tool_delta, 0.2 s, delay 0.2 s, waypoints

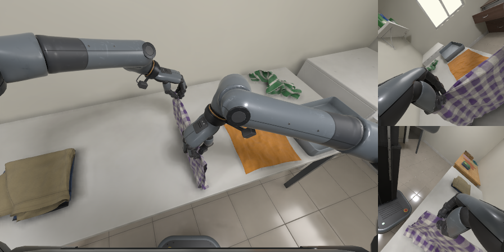R 36 456 256, 13 99 5, -94 14 -30, 0, tips 17 46 120, 25 58 124, 6 58 123, -13 55 121. L -50 454 517, 13 99 5, -95 14 -30, 0, tips 18 -43 120, 25 -59 124, 6 -58 124, -13 -55 121. Base. Head 0 52. Camera 1504, 0 78 62, 100 0 0

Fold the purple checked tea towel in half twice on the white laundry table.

R502535522510500500501t503518491i499485494m500496499r500500500 L502535523511500500500t502482492i499514495m500507497r500500500 E499500
